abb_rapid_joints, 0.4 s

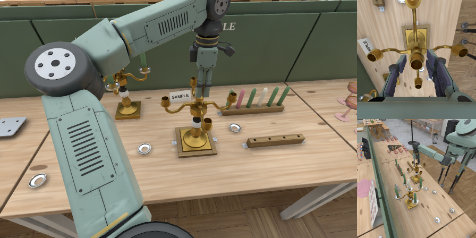R joints -16 115 79 89 64 101 31, 652 -278 1034, 0 0 -100, -95 33 0, 48. Torso joints 620. Base. Camera 232 -30 1353, 67 -26 -70, -36 -93 0
MoveAbsJ [-16.5,115.4,78.8,89.0,64.4,100.5,31.5], vmax, fine, tool0;
g_MoveTo 47.9;
Set_torso [619.8];
Set_base [0.0,0.0,0.0];

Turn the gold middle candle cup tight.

MoveAbsJ [-16.7,114.9,78.4,89.4,64.6,100.4,-1.4], vmax, fine, tool0;
Set_base [-0.1,-0.2,0.0];
